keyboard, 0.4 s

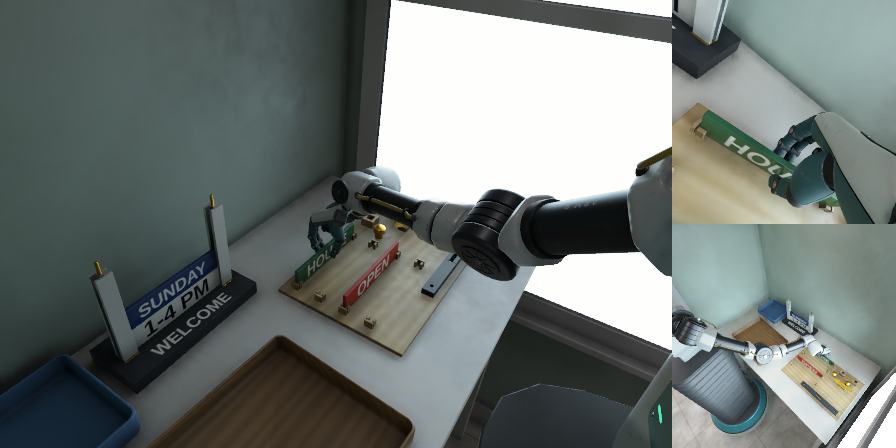R 0 655 817, 0 100 0, -82 0 57, 18, tips 15 30 124, 24 63 125, 6 62 125, -10 40 66, -21 39 60. Base. Camera 698, 2 58 81, 100 -3 0

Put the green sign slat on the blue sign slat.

> x13 thumb 0 4 0 index 0 -4 0 middle 0 -4 0
